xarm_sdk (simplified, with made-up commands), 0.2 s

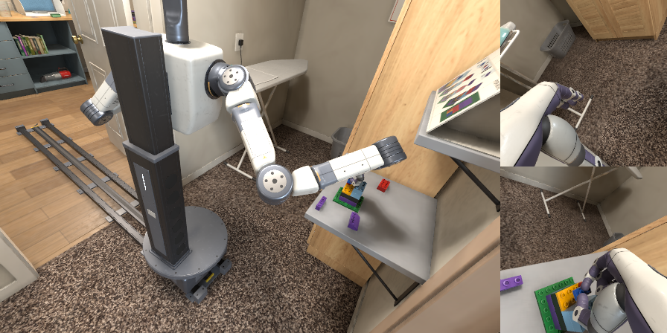R 204 -645 97, 8 -11 -99, 81 59 0, 0, tips 18 35 106, 19 54 108, 6 45 63, -10 42 56, -22 42 51. L 320 300 -10, 0 0 -100, -77 64 0, 96, tips 15 12 123, 21 -106 124, 4 -106 125, -13 -107 122, -28 -104 102. Camera -552 -631 610, 71 37 -60, 53 -85 10
right.set_servo_cartesian([203.9, -644.9, 97.2, 179.9, 8.1, 125.8])
right.set_gripper_position(0)
right.move_thumb(17.5, 34.7, 106.1)
right.move_index(19.2, 54.2, 107.6)
right.move_middle(6.5, 44.7, 62.7)
right.move_ring(-10.4, 42.3, 56.1)
right.move_little(-21.8, 41.7, 51.3)
left.set_servo_cartesian([319.7, 300.3, -10.5, 180.0, 0.0, -130.0])
left.set_gripper_position(850)
left.move_thumb(15.0, 12.0, 123.1)
left.move_index(21.1, -105.6, 124.2)
left.move_middle(4.0, -106.2, 125.3)
left.move_ring(-12.6, -106.9, 121.5)
left.move_little(-28.2, -104.4, 102.2)

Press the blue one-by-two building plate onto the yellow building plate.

right.set_servo_cartesian([203.9, -644.8, 92.2, 179.8, 8.0, 125.8])
right.move_thumb(17.8, 39.0, 103.8)
right.move_index(19.6, 50.2, 105.2)
right.move_middle(6.5, 44.7, 62.6)
right.move_ring(-10.6, 42.5, 55.8)
right.move_little(-21.2, 40.8, 52.1)
left.set_servo_cartesian([319.7, 300.4, -10.4, 180.0, 0.0, -130.0])
